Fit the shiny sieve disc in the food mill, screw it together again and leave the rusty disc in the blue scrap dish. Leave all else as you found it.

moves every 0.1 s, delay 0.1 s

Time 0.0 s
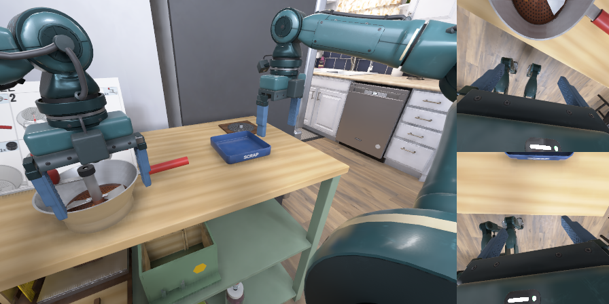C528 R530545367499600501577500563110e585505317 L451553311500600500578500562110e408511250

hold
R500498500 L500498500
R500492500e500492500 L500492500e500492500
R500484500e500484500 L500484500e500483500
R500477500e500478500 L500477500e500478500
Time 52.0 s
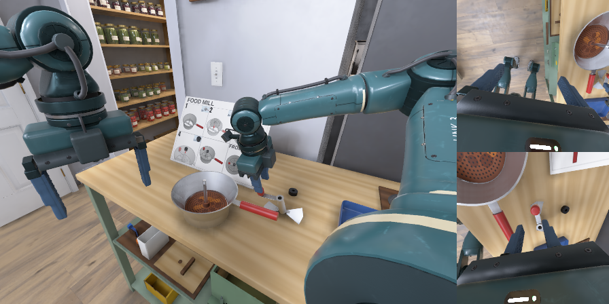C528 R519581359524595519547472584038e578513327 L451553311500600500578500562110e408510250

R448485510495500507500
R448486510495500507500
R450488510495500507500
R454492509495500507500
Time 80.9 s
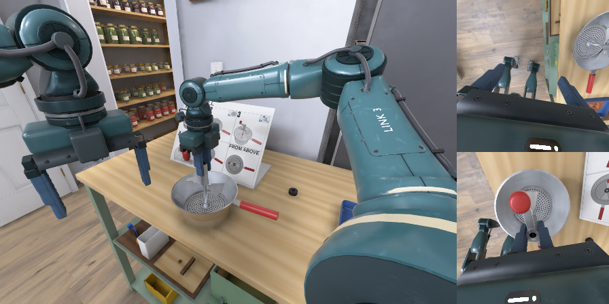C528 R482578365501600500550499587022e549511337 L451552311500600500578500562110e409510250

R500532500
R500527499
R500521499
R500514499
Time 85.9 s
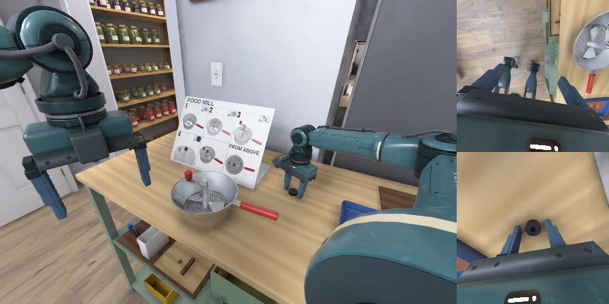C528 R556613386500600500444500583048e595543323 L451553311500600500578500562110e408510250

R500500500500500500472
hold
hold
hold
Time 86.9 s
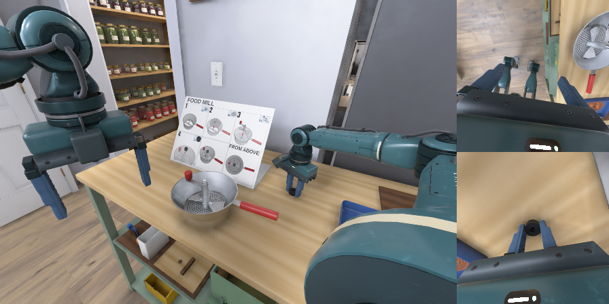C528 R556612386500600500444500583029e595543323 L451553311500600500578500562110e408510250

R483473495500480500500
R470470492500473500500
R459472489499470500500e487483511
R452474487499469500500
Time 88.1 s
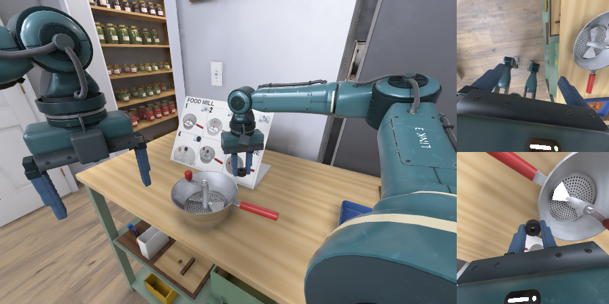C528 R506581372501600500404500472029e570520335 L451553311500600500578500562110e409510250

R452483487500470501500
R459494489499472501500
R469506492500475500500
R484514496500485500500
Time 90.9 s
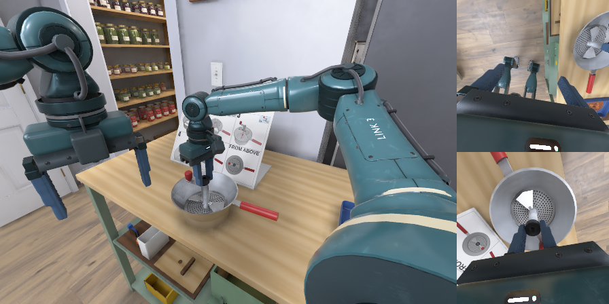C528 R481584366500600500431500428029e550517340 L451553311500600500578500562110e408511250

R501501500500540500500
R501501500500546500500
R501501500500549500500
R500501500500548499500
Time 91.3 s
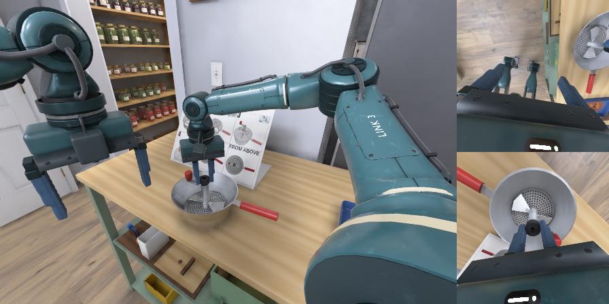C528 R481584366500600500403500477029e550515339 L451553311500600500578500562110e409511250

R500501500500549499500
R501501500501548499500
R501501500500548499500
R501501500500548499500
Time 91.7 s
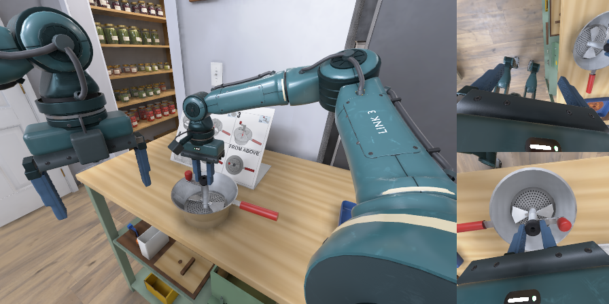C528 R481584365499600500411499546029e549512338 L451553311500600500578500562110e408511250

R501501500500549499500
R501501500500548499500
R501501500500548499500
R501501500500548499500
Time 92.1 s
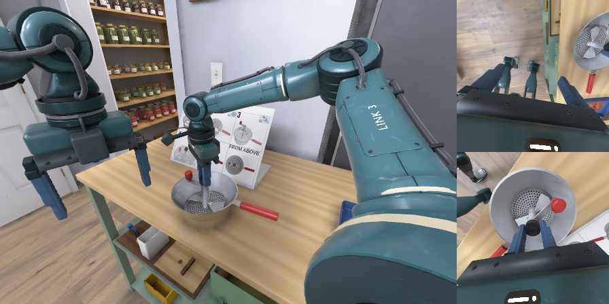C528 R481584365499600500463500593029e548509336 L451553311500600500578500562110e408511250

R501501500500548499500
R501501500500548499500
R501501500499548499500
R501501500499548499500
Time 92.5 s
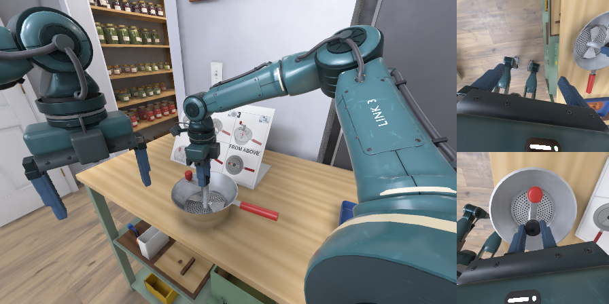C528 R481584365499600500531500595029e546505334 L451553311500600500578500562110e409511250

R501501500500548499500
R501502500500548499500
R501501500500548499500
R501501500500548499500
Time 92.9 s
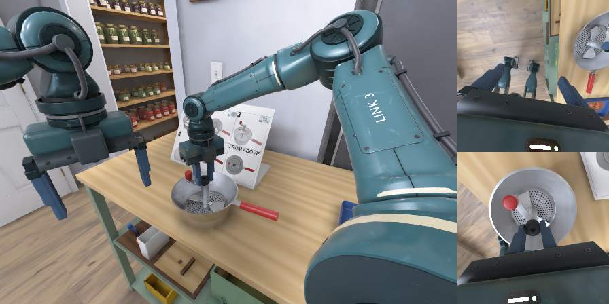C528 R481584365499600500585501553029e542501332 L451553311500600500578500562110e408511250

R501501500500549499500
R501502500500548499500
R501501500499547499500
R501501500499548499500
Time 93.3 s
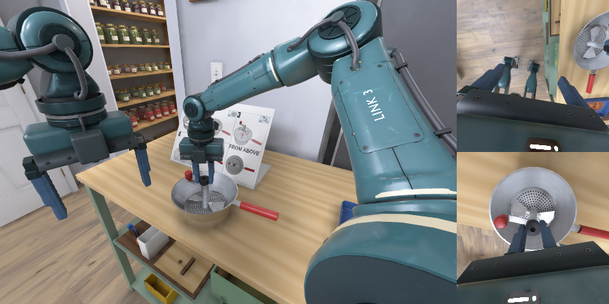C528 R481584365499600500599501485029e541499330 L451553311500600500578500562110e408511250

R501501500500548499500
R501501500500549499500
R501501500499549499500
R501501500499548499500
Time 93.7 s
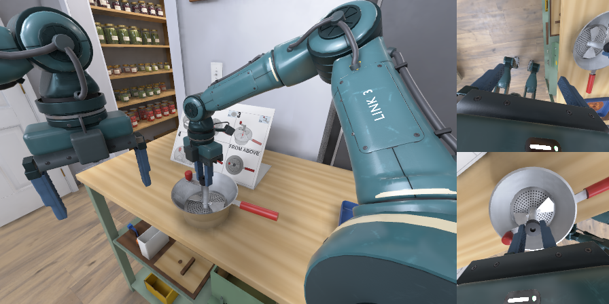C528 R481585365499600500566501424029e541499330 L451553311500600500578500562110e409511250

R501501500499548499500
R501501500499548499500
R501500500499534499500
R501500500499515499500
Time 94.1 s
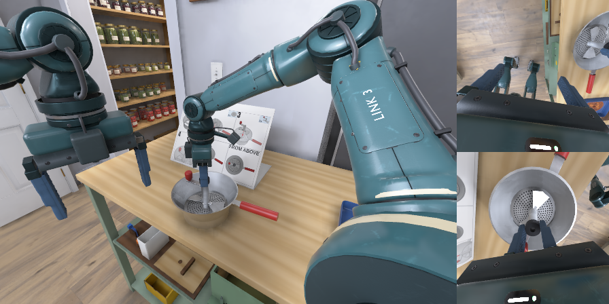C528 R481585365499600500504500400029e541499330 L451553311500600500578500562110e409511250

hold
hold
R501500500500498499510e505507504
R501500500500494499509e508510507
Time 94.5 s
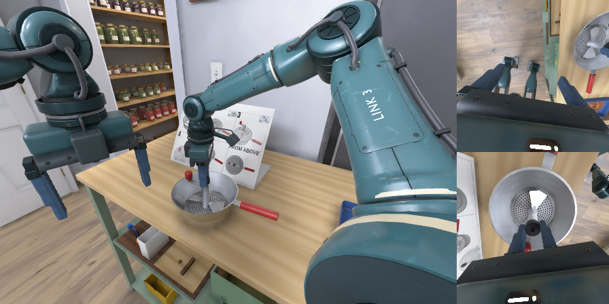C528 R481585365499600500497500400029e540499330 L451553311500600500578500562110e409510250

R500500500499484500500e512517511
R499500500499473500500e512518511
R500500500499461500500
R499499500500453501500
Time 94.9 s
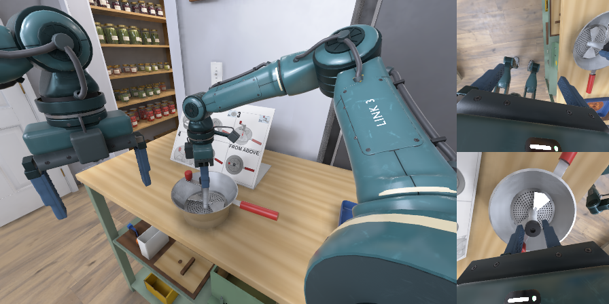C528 R482584365500600500525500403038e545505334 L451553311500600500578500562110e408510250

R499499500500448501500
R500500500499448500500
R500500500499448500500
R500500500500447500500
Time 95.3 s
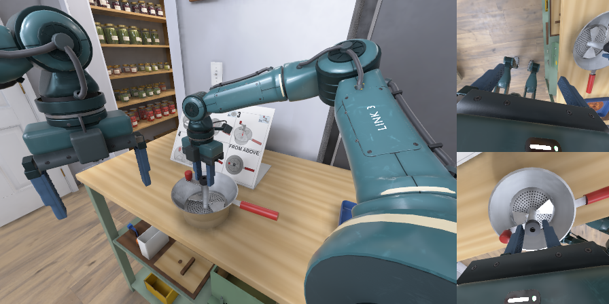C528 R482584365500600499584499446038e547509336 L451553311500600500578500562110e408510250

R500500499500447500500
R500500500499447500500
R500500500499448500500
R500500500499448501500
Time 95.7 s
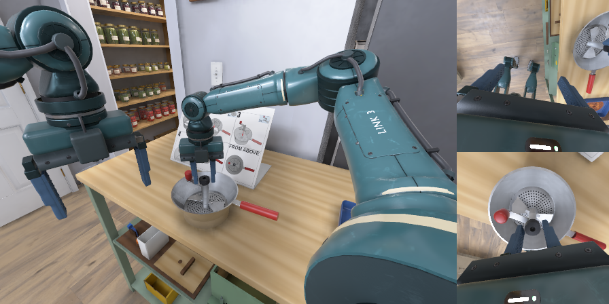C528 R482584365501600500598499521038e549512338 L451553311500600500578500562110e409510250

R500500500499447501500
R500500500499448500500
R499500500499447500500
R500500500499447501500
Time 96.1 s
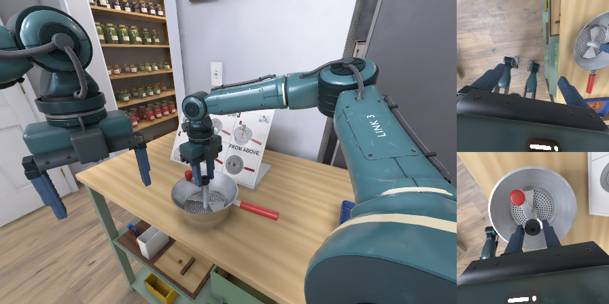C528 R481584365501600500556500583038e550515339 L451553311500600500578500562110e408510250

R500500500499448501500
R500500500500448501500
R500500500500447501500e499497499
R500501500500447500500
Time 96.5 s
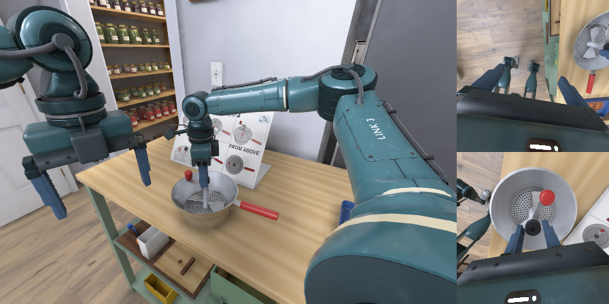C528 R481584365500600500482500598038e551518340 L451553311500600500578500562110e408510250

R499500500500448500500
R500500500499448500500
R500500500499447501500e501501500
R501500500499447501500e499496499
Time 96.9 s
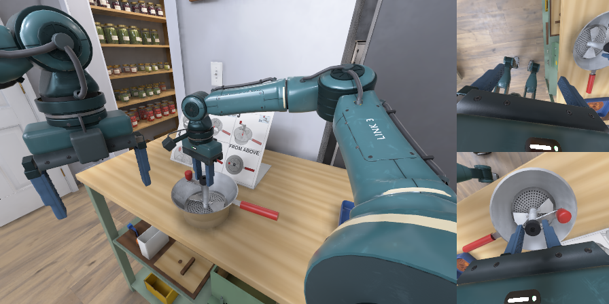C528 R481584365501600500419501558038e550518340 L451553311500600500578500562110e408510250

R500499500500447500500
R499500500500452500500
R500501500499469500500
R501500500499488500500
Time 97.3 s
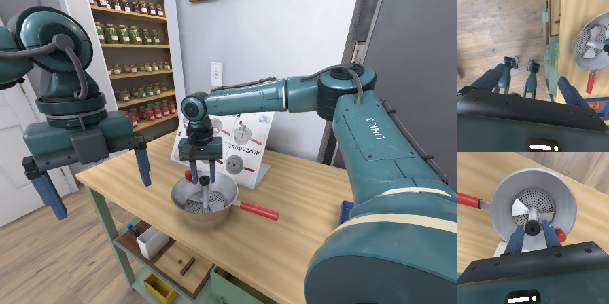C528 R481584365501600500400501490038e550518340 L451553311500600500578500562110e409511250

hold
hold
R500500500501503501483
R500500500501507501500
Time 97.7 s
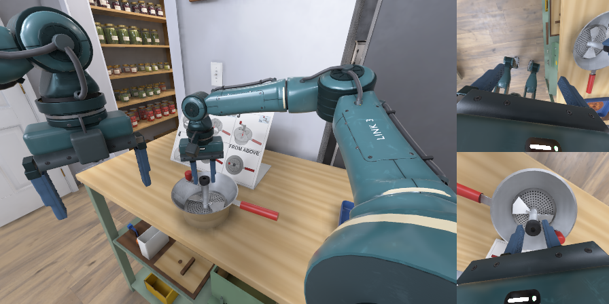C528 R482584365501600499401501486037e550518340 L451553311500600500578500562110e408511250

R500500500500516500500
R500501500500526500500
R500501500500539500500
R500502500500549499500
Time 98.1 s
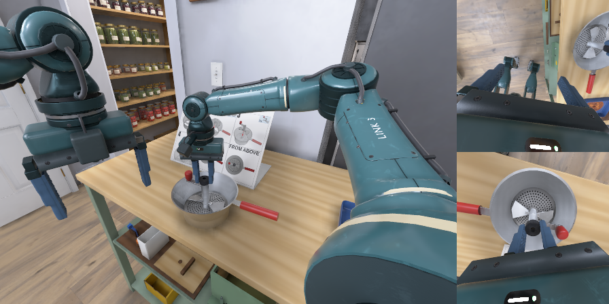C528 R481584365500600500401500515028e551517340 L451553311500600500578500562110e408511250

R500502500501554499490
R500503500501554499500
R501503500500555499500
R501503500500555500500
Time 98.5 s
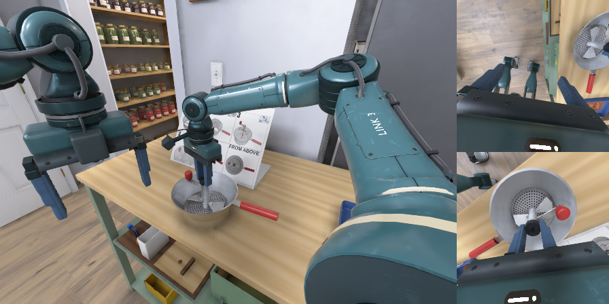C528 R481584365500600500440500580028e549514339 L451553311500600500578500562110e408511250

R501503500500555499500
R501503500500555499500e496495498
R501503500500555500500
R501503500500556499500
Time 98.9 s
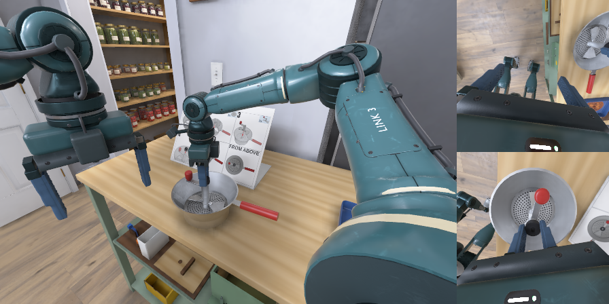C528 R481584366499600500516500599028e548511337 L451553311500600500578500562110e408511250

R501503500500555499500
R501503500500555499500e497498499
R501504500500556499500
R501504499500556499500e499500500
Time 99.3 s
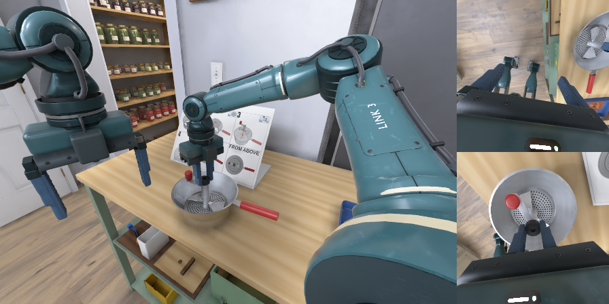C528 R481584366499600500582501557028e547508336 L451553311500600500578500563110e408510250

R501504499500555499500e500501501
R501504499500555499500e501503502
R501504499500554499500e499502501
R500503499500554499500e498499499
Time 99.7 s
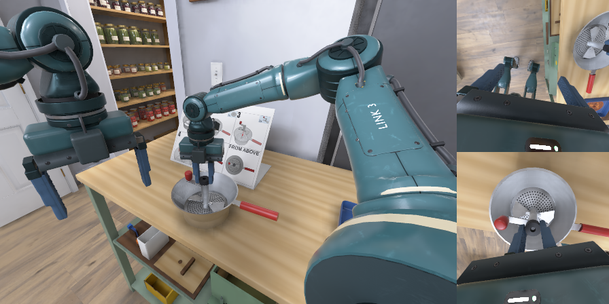C528 R481585366499600501598501480028e547508336 L451553311500600500578500562110e408511250

R500503499500555499500e499501500
R500503499500556499500
R500502499499554500500e500501501
R500502500500555500500
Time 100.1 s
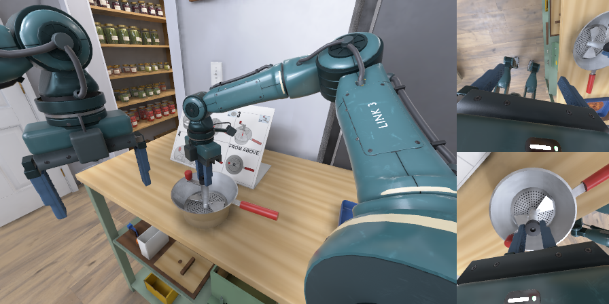C528 R481584366499600501554501416028e547507335 L451552311500600500578500562110e408510250

R500501500500555499500
R500501500500552499500e494493496
R500501500500533500500
hold
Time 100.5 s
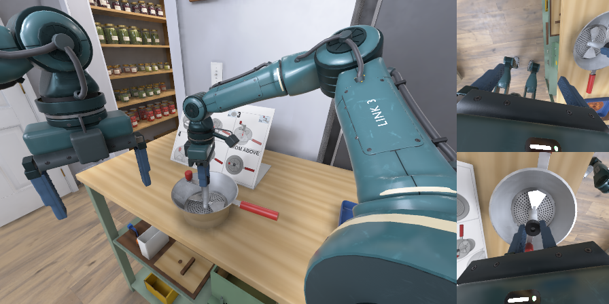C528 R482584365500600501482501402028e545505334 L451553311500600500578500563110e409510250

hold
hold
R500500500499498500510
R500500500499494500500
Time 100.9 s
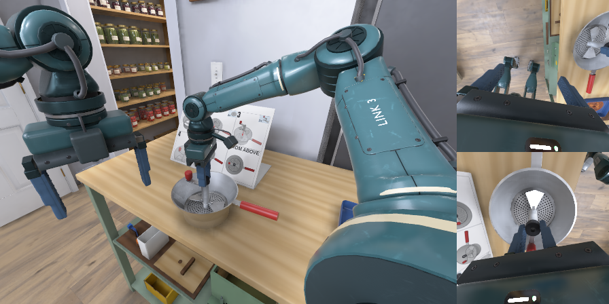C528 R481584365500600501478500402028e545505334 L451553311500600500578500562110e409510250

R500500500500484500500
R500500500500474500500
R500500500500462500500
R499500500500453500500
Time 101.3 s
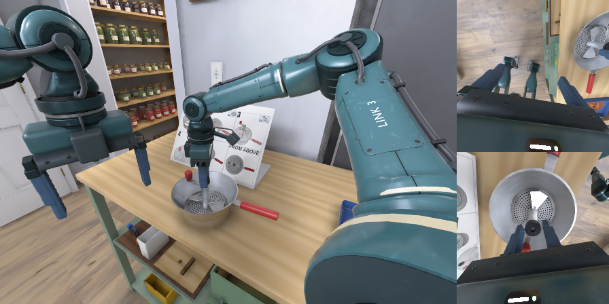C528 R482584365500600500507500400038e546506335 L451553311500600500578500562110e409510250

R499499500500449500500
R500499500499448500500
R500500500499448500500
R500500500499449500500
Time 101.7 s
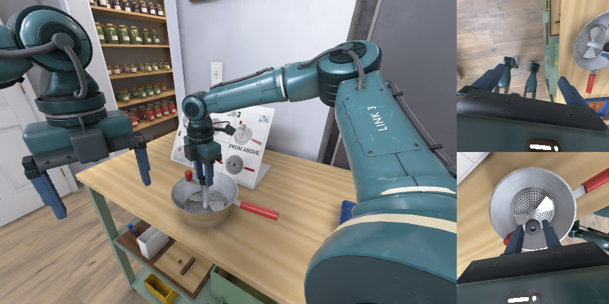C528 R481584365500600500572500431038e548510337 L451553311500600500578500562110e409510250

R500500500499448500500
R500500500499448501500
R500501500500448501500
R500500500500448501500
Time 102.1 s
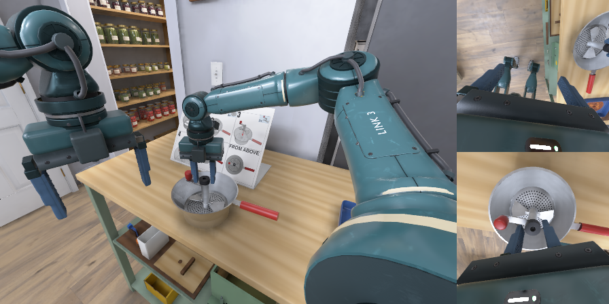C528 R481584365500600499600500499038e549513338 L451553311500600500578500562110e409510250

R500500499500447500500
R500500500499449500500e502510504
R500500500499449500500
R500500500500448500500
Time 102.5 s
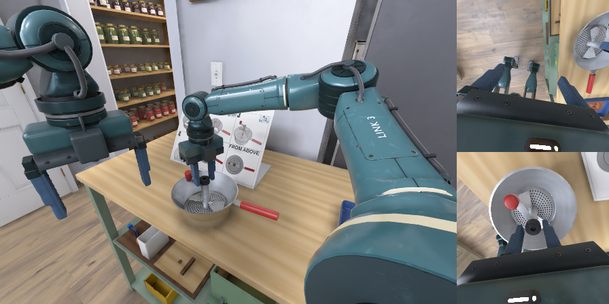C528 R482584365500600499573500568038e550516339 L451553311500600500578500562110e409510250

R499500500500448501500e499498499
R500500500499448501500
R500500500499448500500
R500500500500449500500e500500500
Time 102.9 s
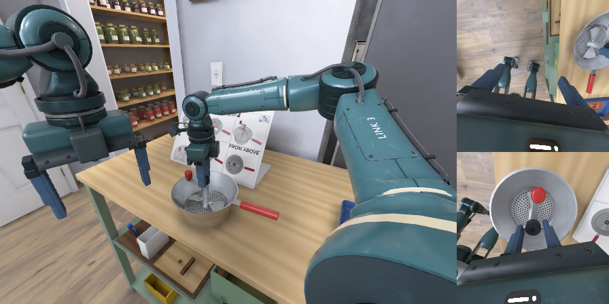C528 R481584365500600499506501600038e551517340 L451552311500600500578500563110e409510250

R500500500500448501500e500497499
R500500500500449501500
R500500500500448500500
R500500500499448500500e499497499
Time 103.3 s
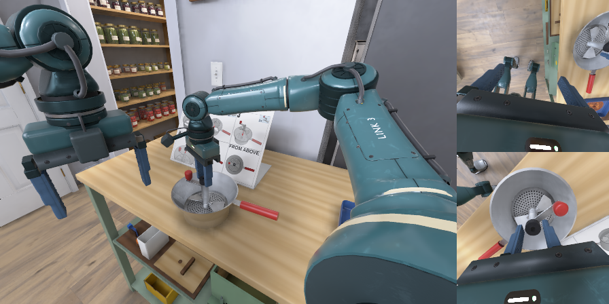C528 R481584365500600500436500577038e551517340 L451552311500600500578500562110e409510250

R500500500499448500500
R500500500500449501500
R500501500500449501500e501501500
R500500500500452501500
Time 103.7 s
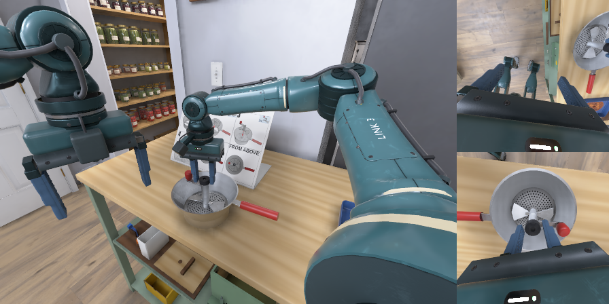C528 R481584365500600500401500512038e551517340 L451553311500600500578500562110e409510250

R500499500500469500500e499497499
R500500500500488500500
hold
hold
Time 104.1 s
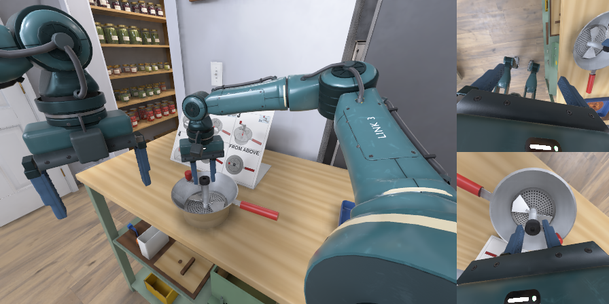C528 R481584365500600500403500475038e550517339 L451553311500600500578500562110e409510250

R500500500500502500483
R500500500500506500500
R500500500500516500500
R500500500500527500500
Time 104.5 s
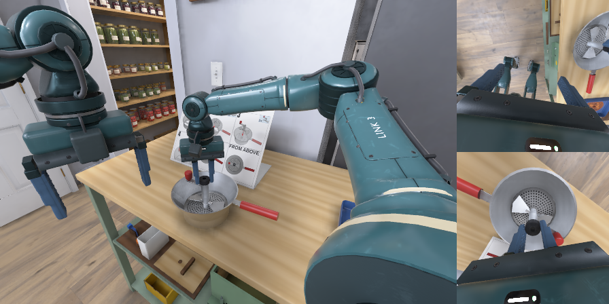C528 R481584365500600500402500481029e550516339 L451553311500600500578500562110e408510250

R500500500500540499500
R500501500500549499500
R500502500500554499490
R500502500500556499500
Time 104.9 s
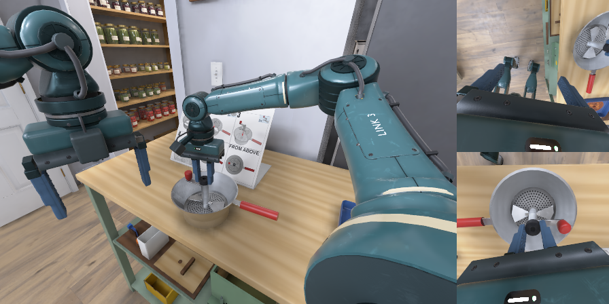C528 R481584365500600500409500541028e550514339 L451553311500600500578500562110e408510250

R501503500500555499500
R501503500500555499500
R501503500500556498500
R501503500500555498500
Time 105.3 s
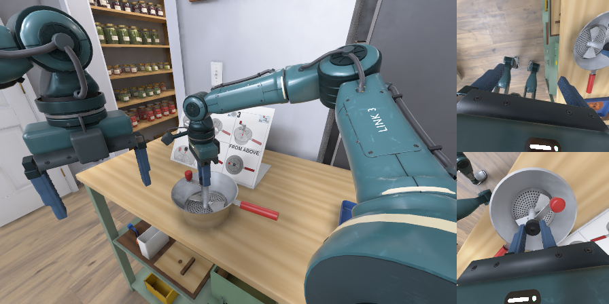C528 R481584366499600500466500594028e548511337 L451553311500600500578500562110e408510250

R501503500500555499500
R501503500500555499500e498497499
R501503500500555499500e499501501
R501503500500556499500e500502501
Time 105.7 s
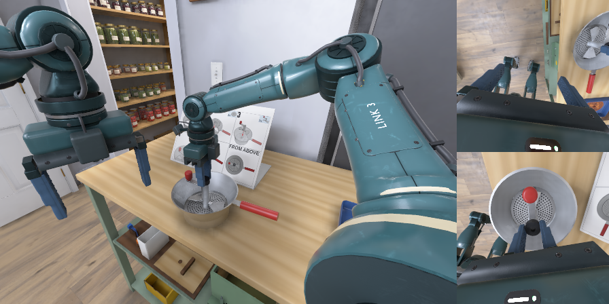C528 R481584365499600500545501589028e546508336 L451553311500600500578500562110e409511250

R501503500500555498500e499502501
R501503500500556498500
R501503500500554499500e499500500
R501503500501555499500e500502501
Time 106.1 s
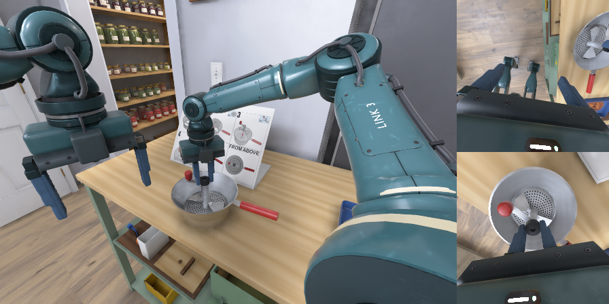C528 R481584365499600500595501530028e546507336 L451553311500600500578500562110e408511250

R501503500500556498500e500504502
R501503500500555498500
R501502500500555499500e499501501
R501502500500555499500
